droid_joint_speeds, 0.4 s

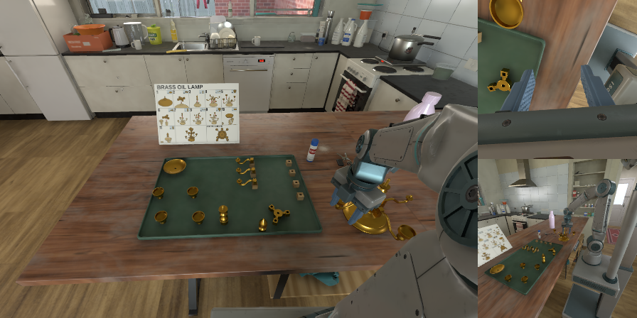R joints -13 -5 -37 129 -3 53 43, 353 -141 1060, 3 0 -100, -91 -42 -3, 56. Torso joints 521. Base. Camera 8 149 1542, 76 0 -65, -1 -100 0

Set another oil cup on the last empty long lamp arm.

[-0.31, 0.02, 0.57, 0.05, 0.04, -0.02, 0.83, 0.49, 0.000, 0.000, 0.000, 0.000]
